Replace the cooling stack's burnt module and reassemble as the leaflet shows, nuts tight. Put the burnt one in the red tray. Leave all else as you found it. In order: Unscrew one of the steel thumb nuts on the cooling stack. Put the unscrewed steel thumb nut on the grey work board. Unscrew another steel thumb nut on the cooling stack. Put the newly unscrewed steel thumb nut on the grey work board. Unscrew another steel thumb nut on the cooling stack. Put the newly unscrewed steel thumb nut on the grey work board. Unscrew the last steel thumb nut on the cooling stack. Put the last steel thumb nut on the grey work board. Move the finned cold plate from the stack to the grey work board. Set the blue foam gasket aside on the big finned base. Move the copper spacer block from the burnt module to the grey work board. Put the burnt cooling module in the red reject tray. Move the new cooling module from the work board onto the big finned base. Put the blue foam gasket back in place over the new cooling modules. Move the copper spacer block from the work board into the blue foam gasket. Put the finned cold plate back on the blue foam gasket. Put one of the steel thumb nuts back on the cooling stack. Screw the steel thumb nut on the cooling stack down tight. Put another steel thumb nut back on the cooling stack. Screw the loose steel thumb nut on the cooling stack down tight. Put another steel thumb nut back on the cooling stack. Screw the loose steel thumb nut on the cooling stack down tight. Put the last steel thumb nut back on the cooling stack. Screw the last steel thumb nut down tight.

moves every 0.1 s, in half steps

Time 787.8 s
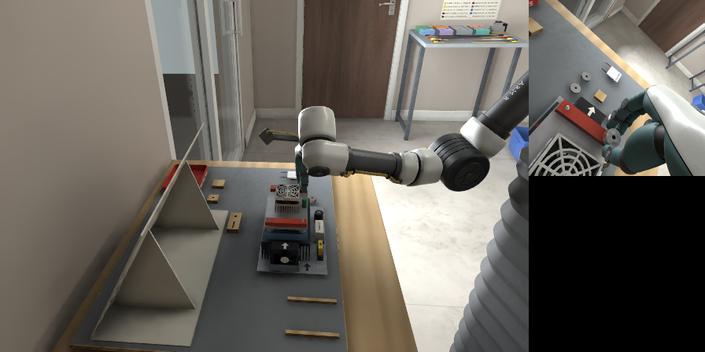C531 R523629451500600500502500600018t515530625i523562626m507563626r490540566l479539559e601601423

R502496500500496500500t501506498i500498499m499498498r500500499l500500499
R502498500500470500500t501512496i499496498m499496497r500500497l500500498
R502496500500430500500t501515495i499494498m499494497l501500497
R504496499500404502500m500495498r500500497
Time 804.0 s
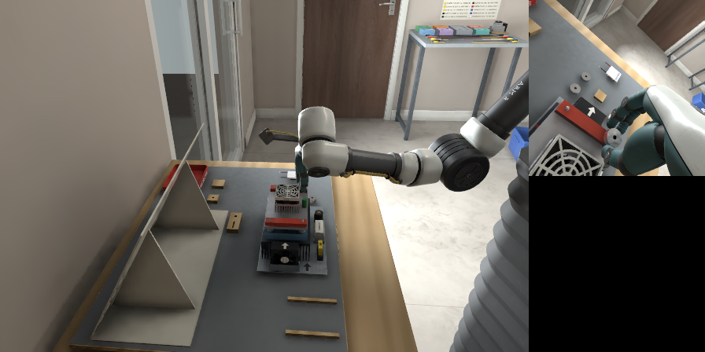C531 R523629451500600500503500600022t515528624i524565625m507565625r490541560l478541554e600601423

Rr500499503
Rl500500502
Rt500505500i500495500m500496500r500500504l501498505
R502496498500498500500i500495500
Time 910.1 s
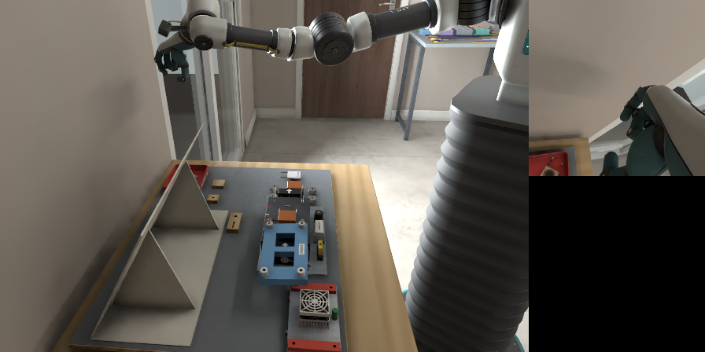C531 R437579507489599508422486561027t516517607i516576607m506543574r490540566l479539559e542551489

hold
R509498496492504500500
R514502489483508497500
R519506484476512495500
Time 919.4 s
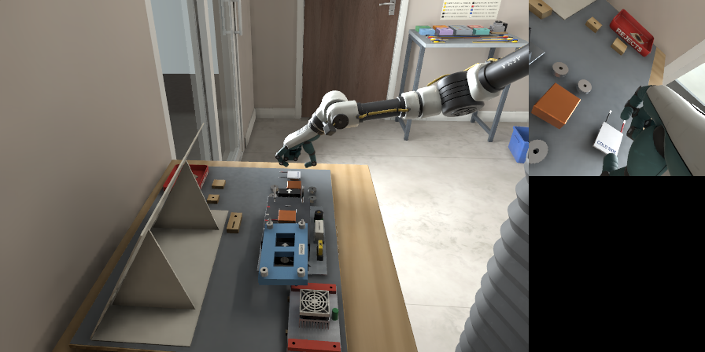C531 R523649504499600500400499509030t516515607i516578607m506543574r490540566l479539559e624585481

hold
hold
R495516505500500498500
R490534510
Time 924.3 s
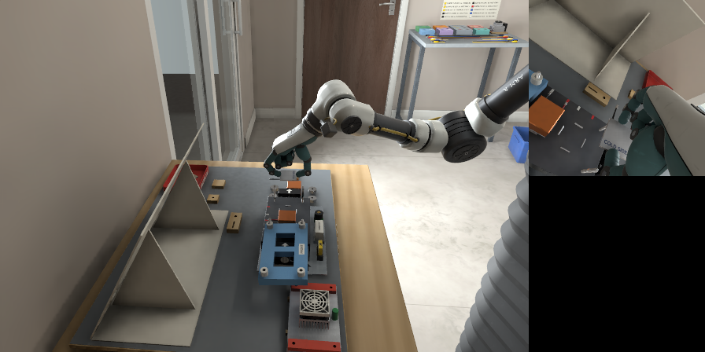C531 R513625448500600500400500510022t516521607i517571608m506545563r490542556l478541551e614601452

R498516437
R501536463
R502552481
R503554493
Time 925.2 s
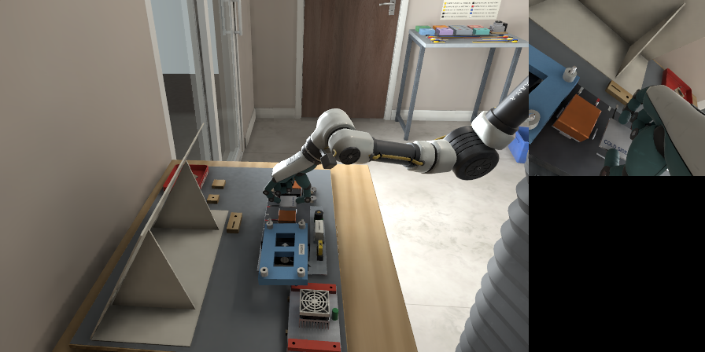C531 R513638441500600500400500509022t516521607i517571608m506545563r490542556l478541551e616605441

R500510500500504500500
R500522500500506500500
R500524498500506500500
R500520498
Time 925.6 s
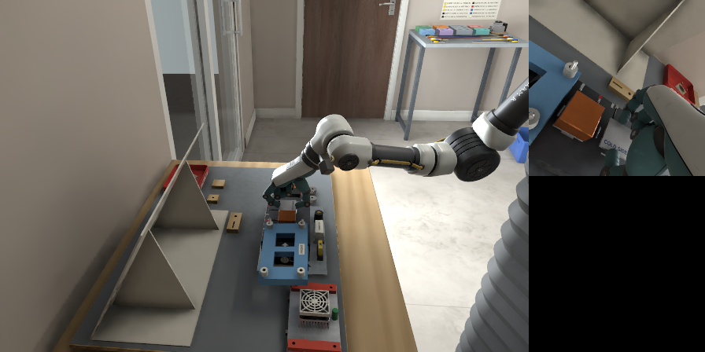C531 R513642441501600500401501512022t516521607i517571608m506545563r490542556l478541551e616606439

hold
hold
hold
R504498497
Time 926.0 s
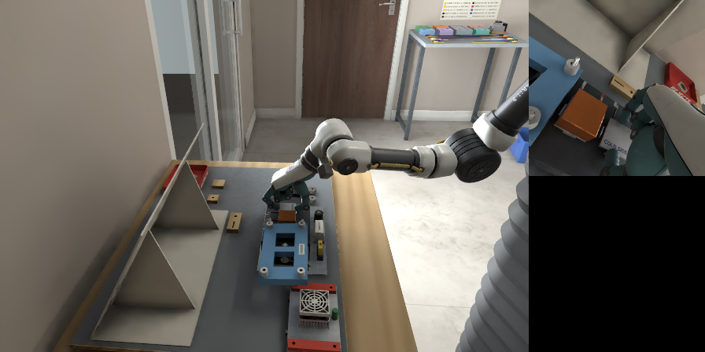C531 R512644441500600500401500513022t516521607i517571608m506545563r490542556l478541551e616606439

R504502497
R502504498
R502504500
R502496498
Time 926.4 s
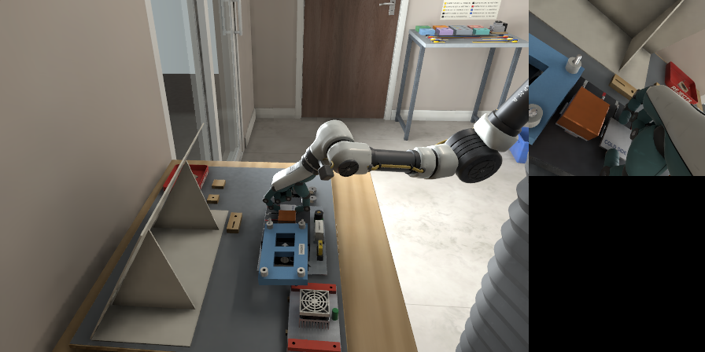C531 R513645441500600500401500513022t516521607i517571608m506545563r490542556l478541551e616606439

hold
hold
hold
hold
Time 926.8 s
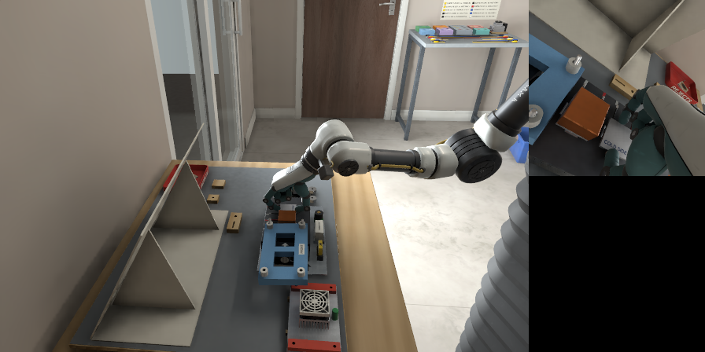C531 R513644441500600500401500513022t516521607i517571608m506545563r490542556l478541551e616606439

hold
R500496500
R500498500
R500498502
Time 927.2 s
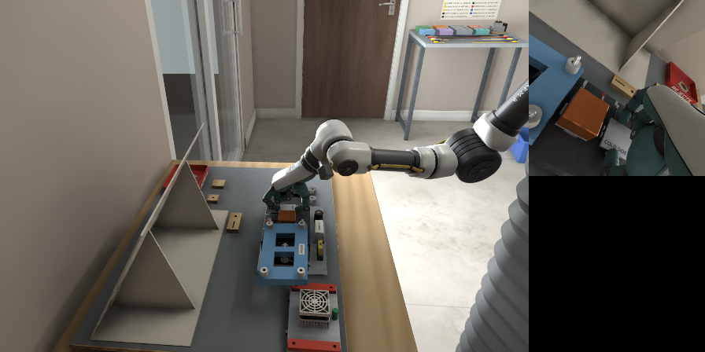C531 R513644441500600500401500513022t516521607i517571608m506545563r490542556l478541551e616606439

R500500500
R500500498
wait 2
R501500496
hold
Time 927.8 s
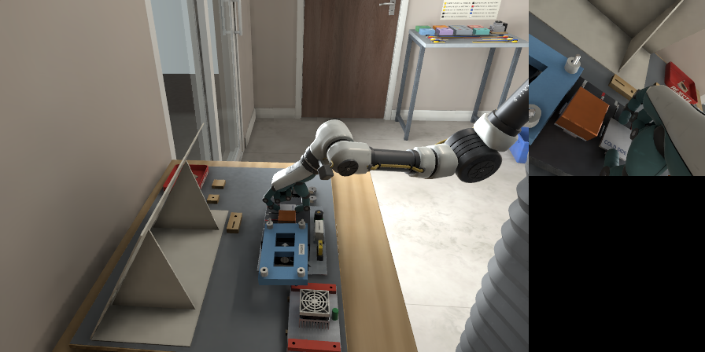C531 R513645441500600500401500513022t516521607i517571608m506545563r490542556l478541551e616606439

R503498495
R504498497
hold
R502498500
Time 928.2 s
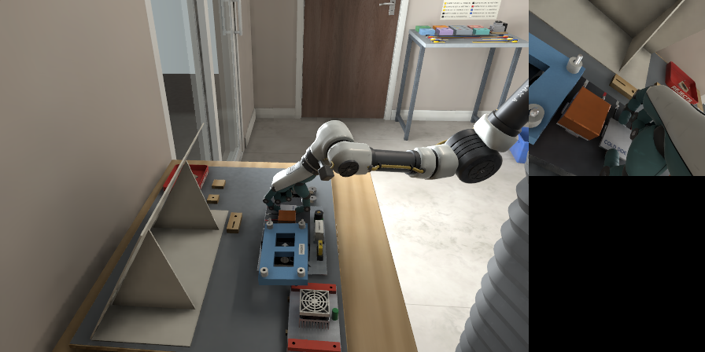C531 R513645441500600500401500513022t516521607i517571608m506545563r490542556l478541551e616606439

R502500502
hold
R500498502500500500500
hold
R500500500
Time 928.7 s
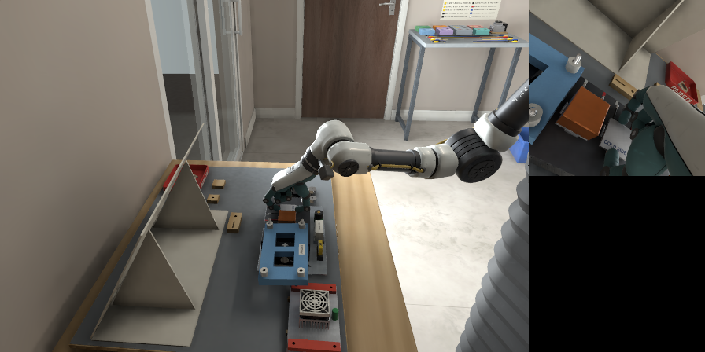C531 R513645441500600500401500513022t517521607i517571608m506545563r490542556l478541551e616606439

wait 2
R502498500t500503499i500496499
Rt500499500i500499500
Rt500498500i500502500
R502500498t499496500i499505500
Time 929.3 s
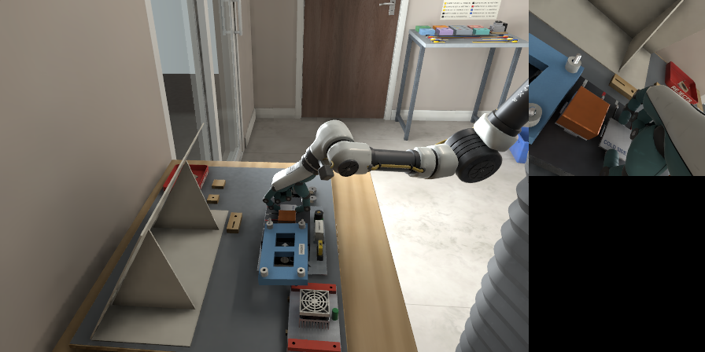C531 R513645441500600500401500513023t517520607i517571608m506545563r490542556l478541551e616606439

R502498498t499495500i499506500
Rt498497500
Rt500498500i500503500m500500502r500499501l500499501
Rt500501500i500501500m500499506r500497503l501498503
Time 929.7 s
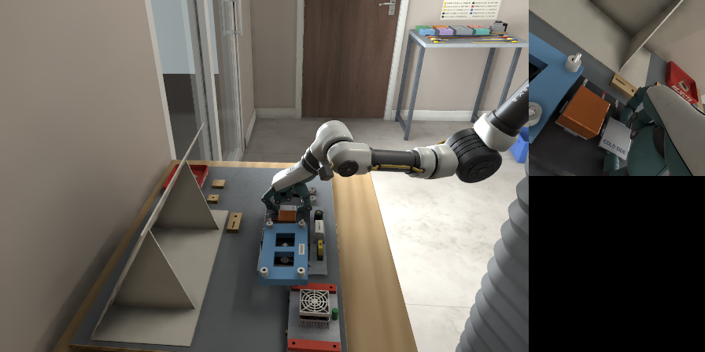C531 R513645442500600500401500513030t515516607i516577608m506545563r490542556l478541551e616606439

Rm500500506r500499506l500498505
Rm500500506r500499505l500499503
Rm500500506l500500502
Rr500500502l500500502
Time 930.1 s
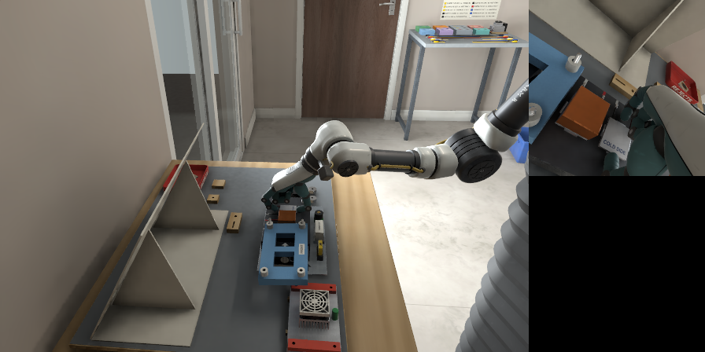C531 R513645441500600500401500513028t516517607i516577608m506544571r490540562l478539555e616606439

R502486498r500500502
R502470498r500500502
R500450500500498500500r500500502l501500502
R502432500500496500500r500500502
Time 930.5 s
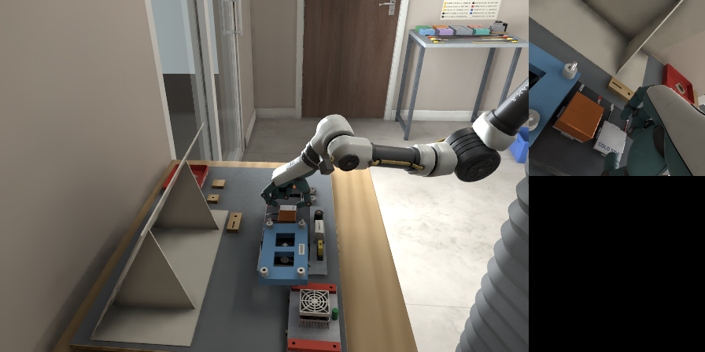C531 R513640441500600500401500513028t516517607i516577608m506544574r490540564l478539558e616606440

R502426498500496500500
R502438498l500500501
R502460498500498500500
R502480500
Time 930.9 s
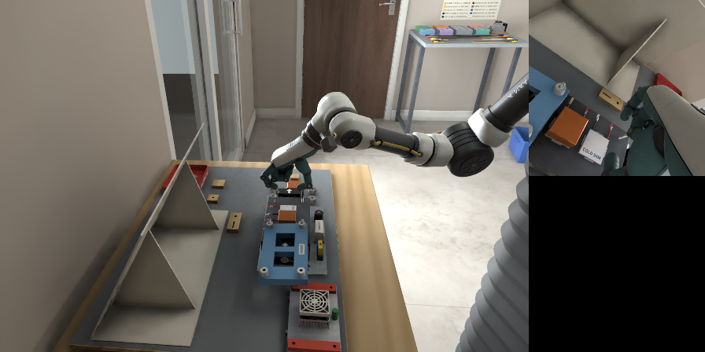C531 R513628441500600500401500510028t516517607i516577608m506544574r490540566l479539559e613604442

hold
hold
hold
Ri500501501m500500501
Rt502496508i500507510m499501512
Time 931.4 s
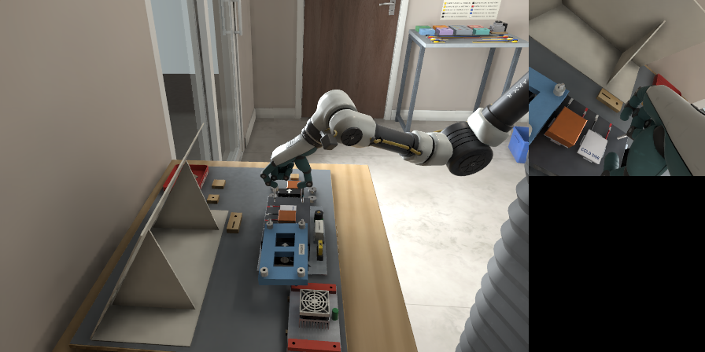C531 R513628441500600500401500510029t516517607i516578609m506544575r490540566l479539559e613604442

Rt502486515i502518516m499512533
Rt500476515i504524514m499541547
Rt500476508i507519506m501555537
Rt499485502m501545519
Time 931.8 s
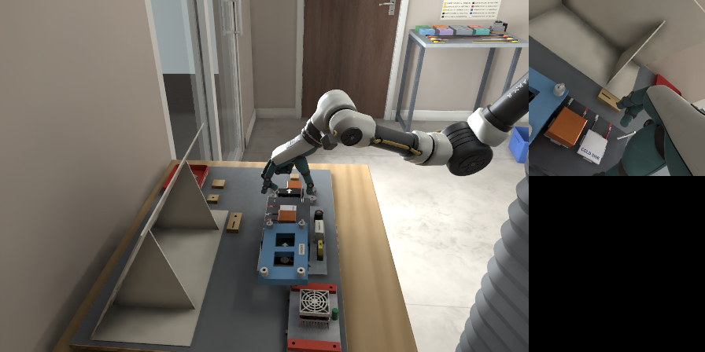C531 R513628442500600500401500510088t517492624i521604625m506587624r490540566l479539559e613604442

Rt498493499i504503499m501529503
hold
Ri501501500
Rt500499500
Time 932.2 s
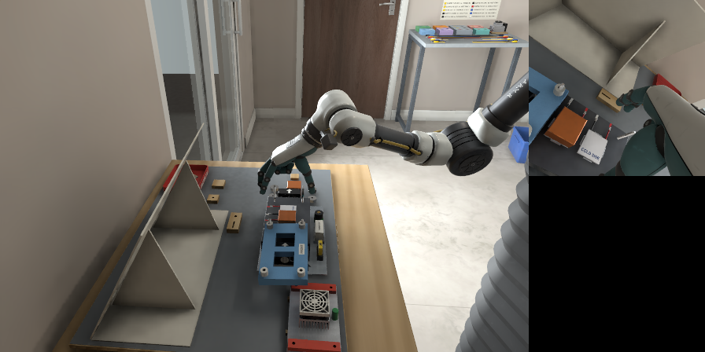C531 R513628442500600500401500510096t515488623i524606624m506606625r490540566l479539559e613604442

R502496498
R500496482
R498494460
R494492432
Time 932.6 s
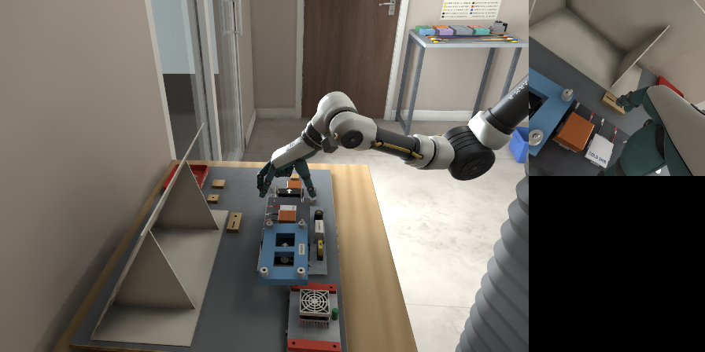C531 R512627436500600500401500510096t515488623i524606624m506606625r490540566l479539559e612604439

R492490412
R492490402
R491490396
R492494400
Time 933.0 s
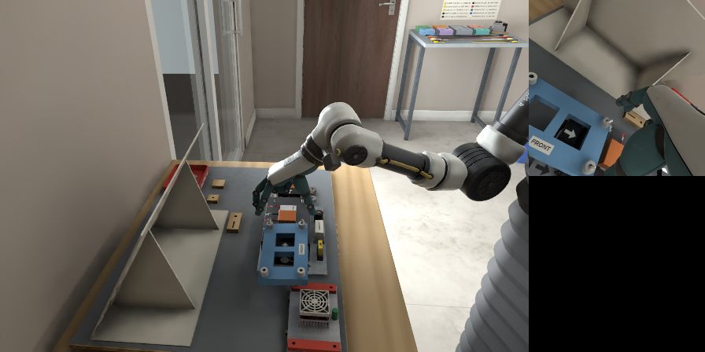C531 R510626416500600500401500510096t515488623i524606624m506606625r490540566l479539559e609605419

R494500407
R495504424
R497506444
R500502467
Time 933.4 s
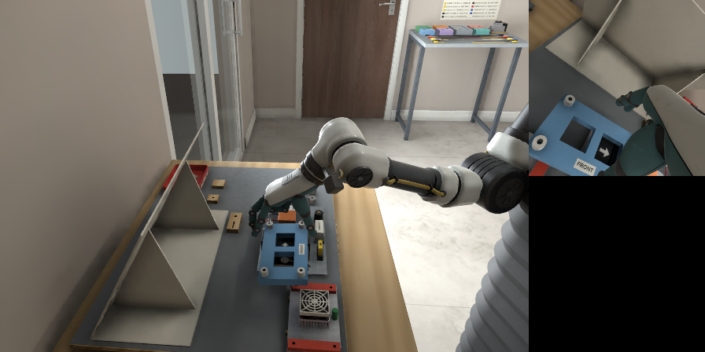C531 R509627402500600500401500510096t515488623i524606624m506606625r490540566l479539559e609602405

hold
hold
hold
R502514498
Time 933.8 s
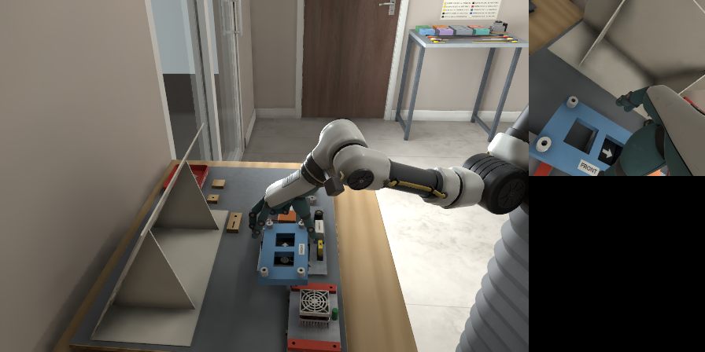C531 R509627401500600500401500510096t515488623i524606624m506606625r490540566l479539559e609602404

R502532498
R504544499
R502542500
R504534499500498500500
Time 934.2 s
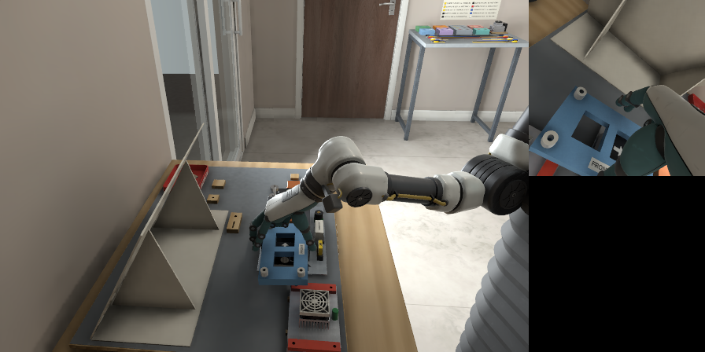C531 R509637401500600500400500510096t515488623i524606624m506606625r490540566l479539559e611603405

R504524499
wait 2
R502496498
hold
Rt500505501i500495501m500494500
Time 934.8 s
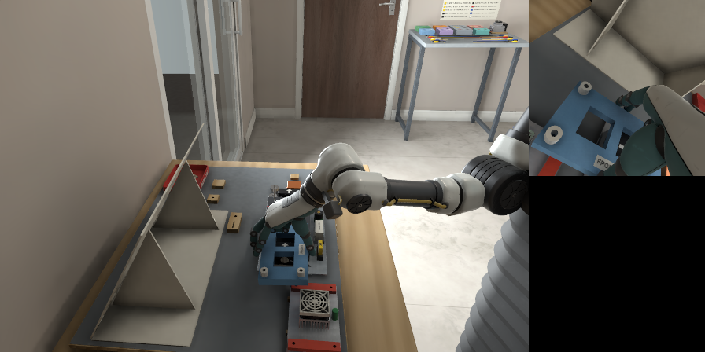C531 R509639401500600500400501509096t515488623i524606624m506606625r490540566l479539559e611604405

Rt500512501i500488501m500488500
Rt500509501i500487500m500488500
Rt500497499i500501500m500493500
Rt500510503i500498502m500498501
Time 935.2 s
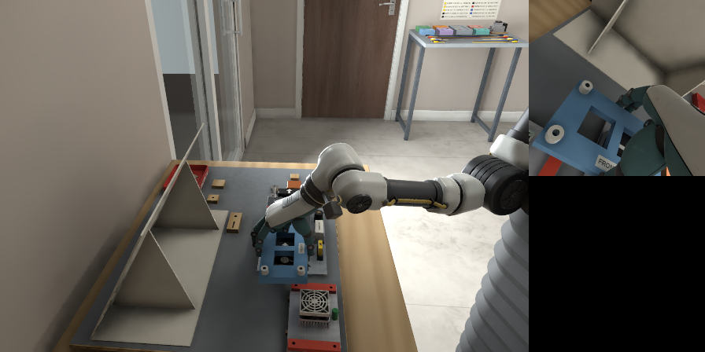C531 R509639401500600500400500509092t515492623i524599625m506598625r490540566l479539559e611604405

Rt501519503i499494502m500494501r500500497l501500497
Rt501527503i499489502m500492501
Rm500490500r500500497
Rt500522502i500488502m500489500r500500497l501500498
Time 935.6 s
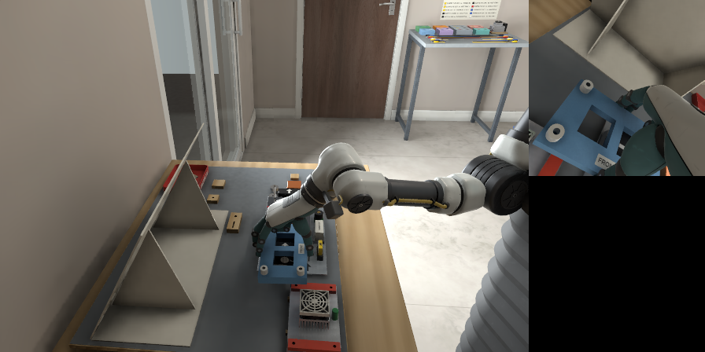C531 R509639401500600500400500509091t515495624i524601625m506600625r490540563l479539557e612604405

Rr500500497l500500498
Rl500500498
Rr500500497l500500498
hold
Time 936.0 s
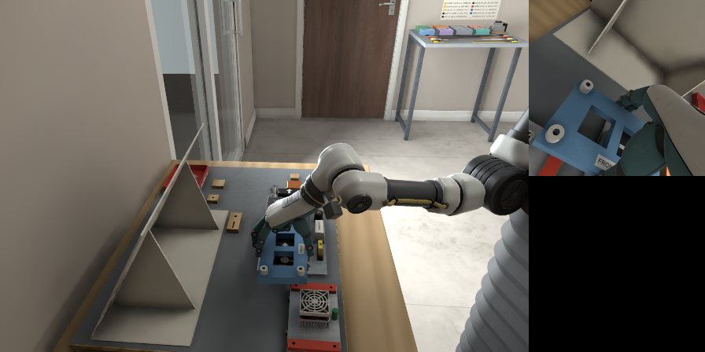C531 R509639401500600500400500509091t515493624i524600625m506600625r490540559l479539554e611604405

Rr500501497l500501498
hold
R502494500
R502488500r499501499l500501499
R502480498
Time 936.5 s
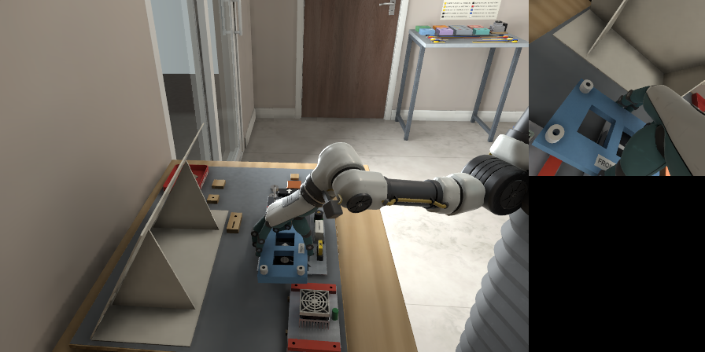C531 R509639401500600500400500509091t515493624i524600625m506600625r490541557l479540552e611604405

R502470498
R502460500r500502499l500501499
R502452500
R502450500
